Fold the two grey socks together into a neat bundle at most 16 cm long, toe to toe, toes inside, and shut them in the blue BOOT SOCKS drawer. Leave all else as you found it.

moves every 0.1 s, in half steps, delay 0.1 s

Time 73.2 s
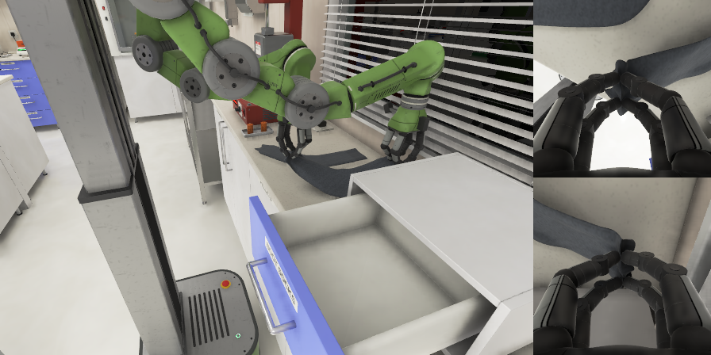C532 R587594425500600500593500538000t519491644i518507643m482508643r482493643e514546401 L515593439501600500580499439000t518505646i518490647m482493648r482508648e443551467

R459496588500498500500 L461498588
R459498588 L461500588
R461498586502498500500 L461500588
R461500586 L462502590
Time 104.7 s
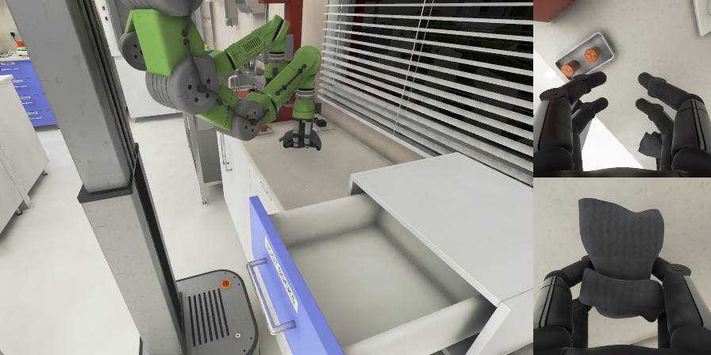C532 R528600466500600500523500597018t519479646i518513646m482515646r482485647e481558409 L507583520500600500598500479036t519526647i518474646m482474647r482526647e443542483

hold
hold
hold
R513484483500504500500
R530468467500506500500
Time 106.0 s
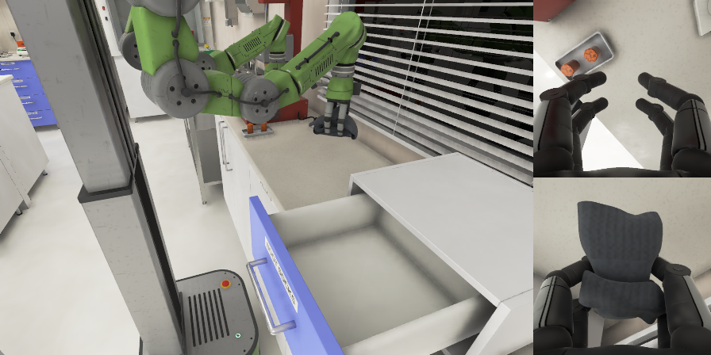C532 R551577439500600501539500592018t519479646i518513646m482515647r482485647e491542400 L507583520500600500598500479036t519526647i518474646m482474647r482526647e443542483

R533472403498512500500
R528478400500514500500
R523484397498514500500
R517488396498512500500
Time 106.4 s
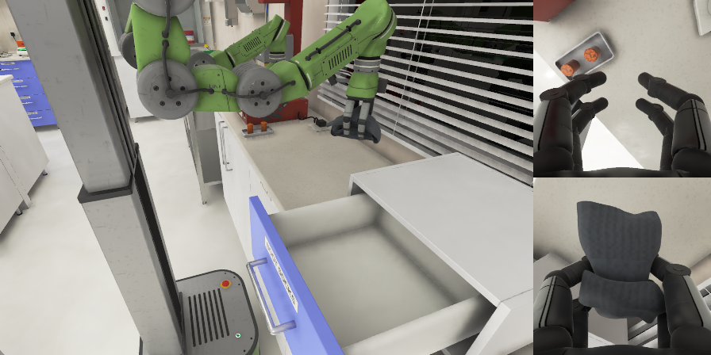C532 R559572418500600501548499588018t519479646i518513646m482515647r482485647e491537392 L507583520500600500598500479036t519526647i518474646m482474647r482526647e443542483

R511490396498512500500
R504492395498512498500
R498492394499512496500
R492494393499512496500
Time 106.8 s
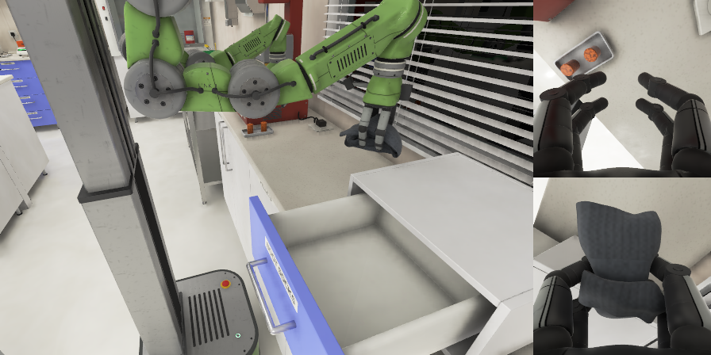C532 R561570395500600501556499583018t519479646i518513646m482515647r482485647e489536383 L507583520500600500598500479036t519526647i518474646m482474647r482526647e443542483

R486498395497512496500e475486468 Le502502502
R482500395497512495500
R477500399497512495500
R469500400497512495500
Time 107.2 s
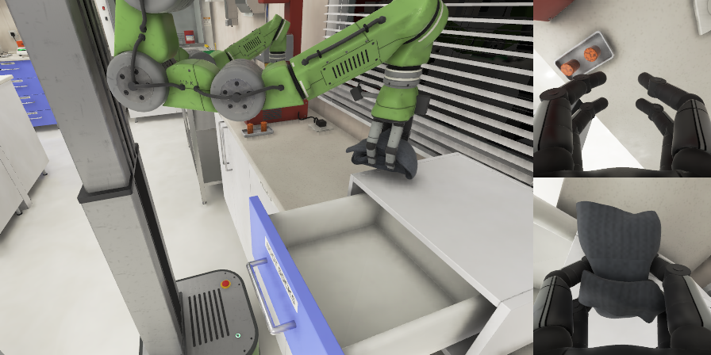C532 R559570371504600500563497577018t519479646i518513646m482515647r482485647e484535377 L507583519500600500598500479036t519526647i518474646m482474647r482526647e443543483

R463498402497514495500
R453500406497514496500e474518481
R445502412495512497500e468522486
R437504415495512497500e465520491 Le502500502
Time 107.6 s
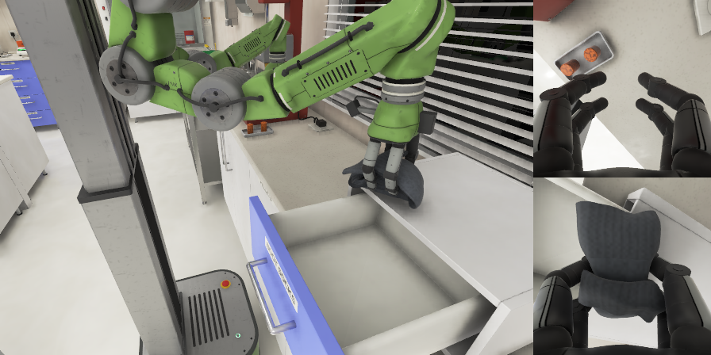C532 R550570350508600498570496571018t519479646i518513646m482515647r482485647e477539373 L507583519500600500598500479036t519526647i518474646m482474647r482526647e443543484

R432502418495512497500
R431510425496512501500
R441534443502510512500
R455562462508508519500
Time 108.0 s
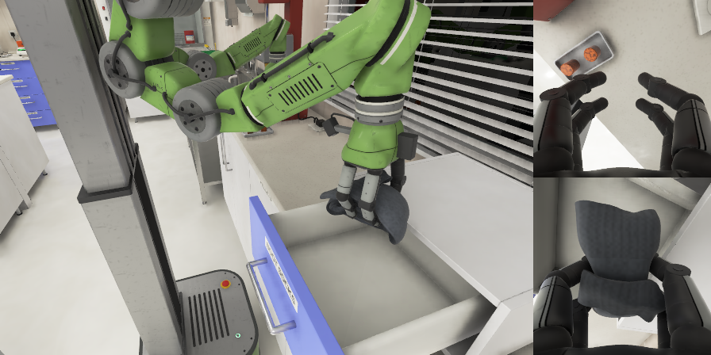C532 R536572333508600496576496565018t519479646i518513646m482515647r482485647e471541371 L507583519500600500598500479036t519526647i518474646m482474647r482526647e443543484

R472586485507504515500
R487598507
R492596520e477550519 Le500498500
R489582527
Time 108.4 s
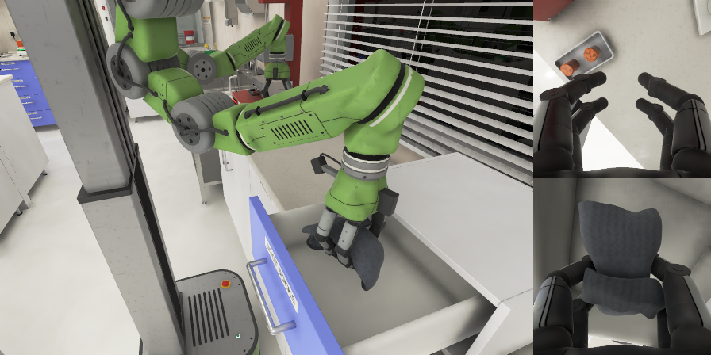C532 R531592331499600500578500563018t519479646i518513646m482515647r482485647e468550372 L508583519500600500598500479036t519526647i518474646m482474647r482526647e443543484

R483558536
R482534543
R485518536
R490508522
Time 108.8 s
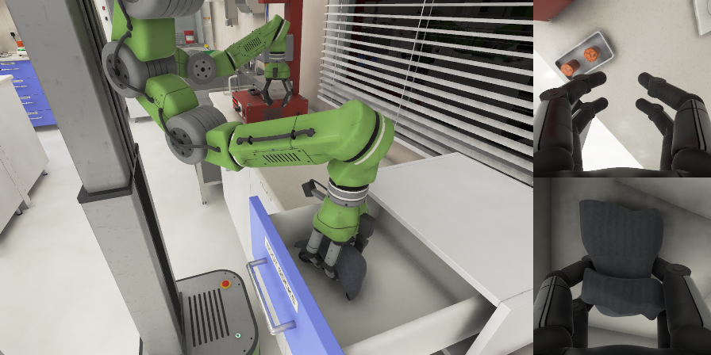C532 R528603338500600500578500563018t519479646i518513646m482515647r482485647e462556377 L507583520500600500598500479036t519526647i518474646m482474647r482526647e443543483

R496502511
hold
hold
hold
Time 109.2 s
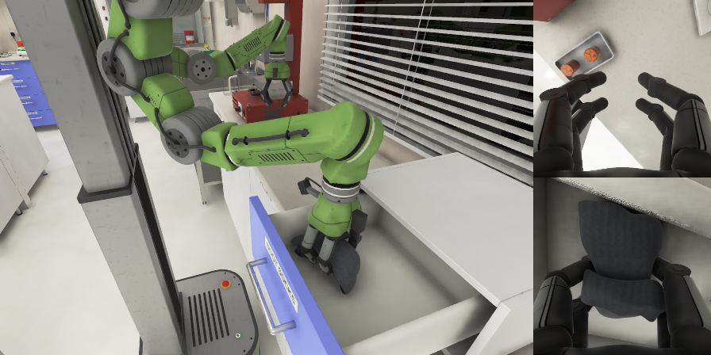C532 R528604341500600500578500563018t519479646i518513646m482515647r482485647e461556377 L507583520500600500598500479036t519526647i518474646m482474647r482526647e443543484

hold
hold
R498500502
R498502502
hold
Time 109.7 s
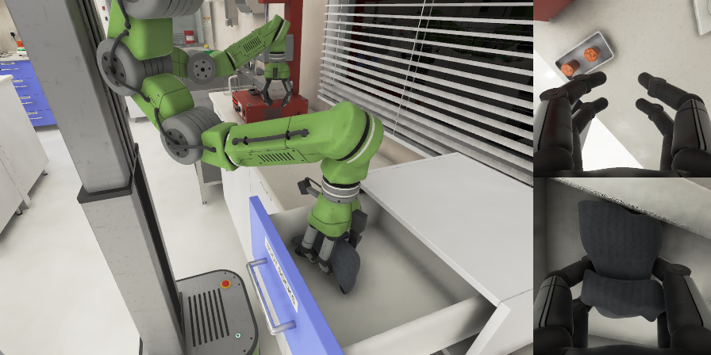C532 R528604341500600500578500563018t519479646i518513646m482515647r482485647e461556377 L507583520500600500598500479036t519526647i518474646m482474647r482526647e443543484

hold
R496500501i500501500m500498500r500502500
Rt500490502i500513503m500510502r500490502
Rt500470503i500535504m500534503r500467503
Rt500462500i500548500m500548499r500452500
Rt500468498i500545497m500545497r500453497
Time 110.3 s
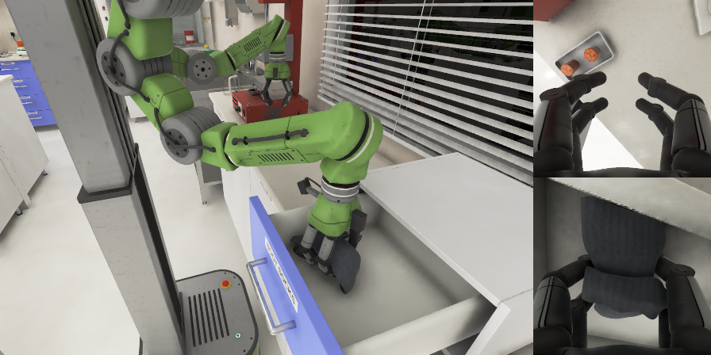C532 R528604341500600500578500563056t519459650i518531650m482532650r482470649e461556377 L507583520500600500598500479036t519526647i518474646m482474647r482526647e443543483

Rt500481497i500536492m500530494r500462493
Ri500512497m500511498r500475493
Ri500501500m500501500r500496499
Ri500495502r500506502
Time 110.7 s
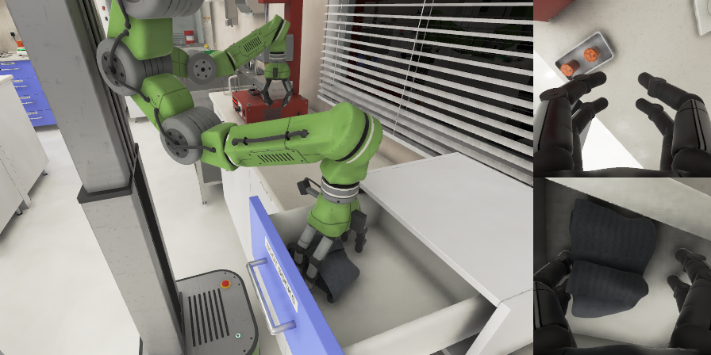C532 R528605341500600500578500563120t519434647i518570645m482569646r482424644e461556377 L507583520500600500598500479036t519526647i518474646m482474647r482526647e443543483

Rr500510503
Rt500501500
Rt500501500m500499500
hold
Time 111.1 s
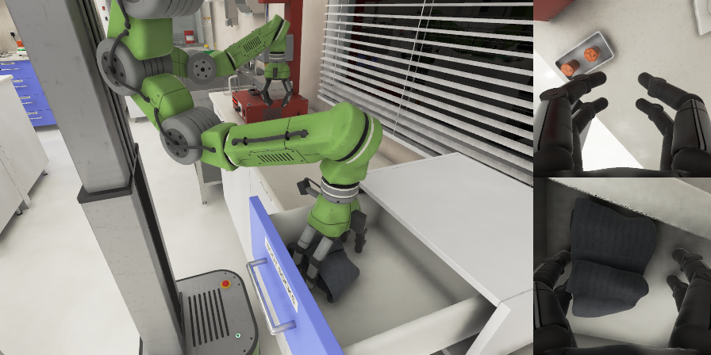C532 R527604341500600500578500563116t519434647i518566647m482566647r482434646e461556377 L507583520500600500598500479036t519526647i518474646m482474647r482526647e443543483

hold
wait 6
R498496500
hold
R498496500
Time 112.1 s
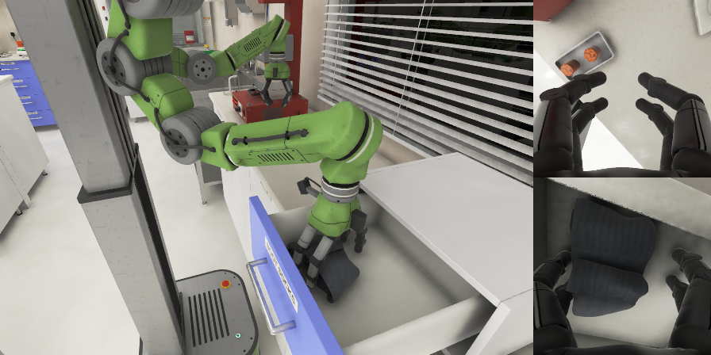C532 R527604341500600500578500563116t519434647i518566647m482566647r482434646e461556377 L507583520500600500598500479036t519526647i518474646m482474647r482526647e443543483

R498494498
R498494498
R498492500
R498488500
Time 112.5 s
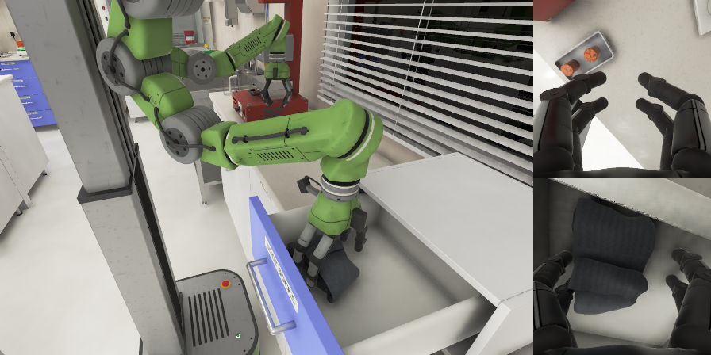C532 R527603341500600500578500563116t519434647i518566647m482566647r482434646e461555377 L507583520500600500598500479036t519526647i518474646m482474647r482526647e443543483

R500480500
R500474500
R498458500
R498440498
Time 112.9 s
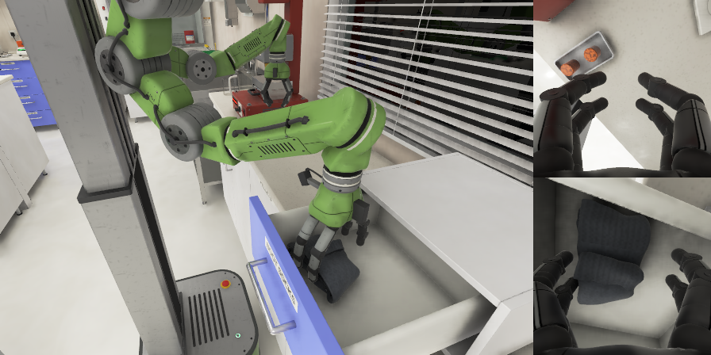C532 R528597341500600500578500563115t519434647i518566647m482566647r482434646e462553377 L507583520500600500598500479036t519526647i518474646m482474647r482526647e443543483

R498430498
R498428500e513470493
R496440501497500496500e505488497 Le500498500
R498456500496500491500
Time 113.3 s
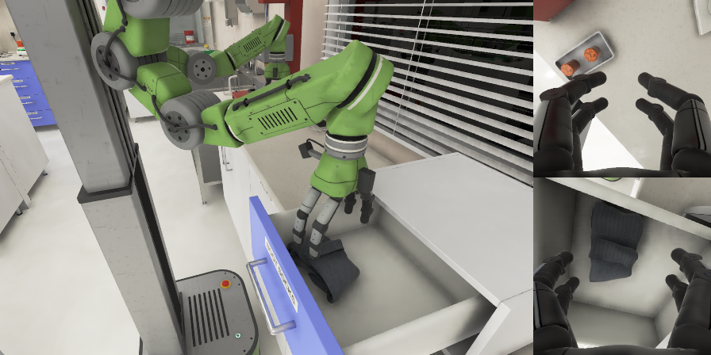C532 R527582341502600499578500563115t519434646i518566647m482566647r482434646e463547376 L507583520500600500598500479036t519526647i518474646m482474647r482526647e443542483

R498478500496500493500
hold
hold
hold
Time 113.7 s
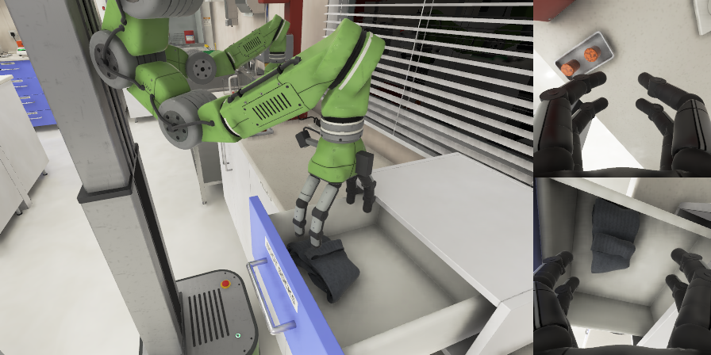C532 R528579341505600497578498563115t519434647i518566647m482566647r482434646e462547377 L507583520500600500598500479036t519526647i518474646m482474647r482526647e443542483

R499494494500494498500
R499488486497486496500
R500482480495478495500
R501480475492472493500
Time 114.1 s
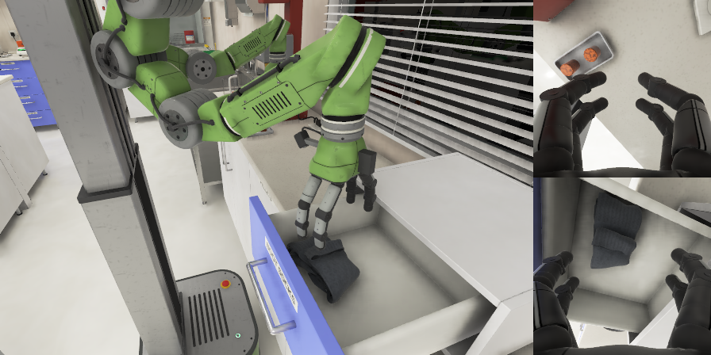C532 R528577338507600496571498570115t519434647i518566647m482566647r482434646e463547376 L507583520500600500598500479036t519526647i518474646m482474647r482526647e443542483

R502480473491470496500
R502482469491470498500
R499486467494468499500
R499488465496468501500
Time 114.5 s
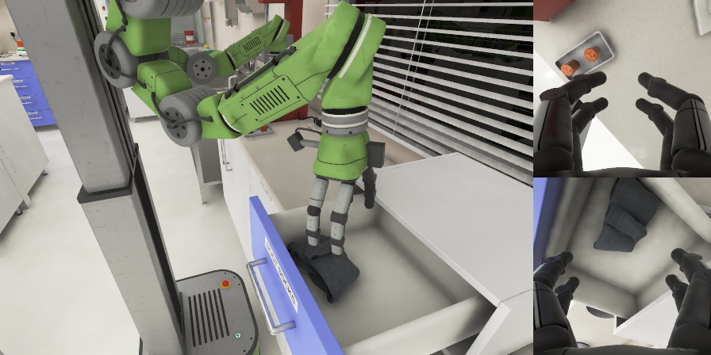C532 R529574332511599492553501585115t519434646i518566647m482566647r482434646e464545375 L507583520500600500598500479036t519526647i518474646m482474647r482526647e443542483

R497492466496468503500
R495492464495470505500
R495494464497470505500e515492485 Le500498500
R495496466497472505500e515494483
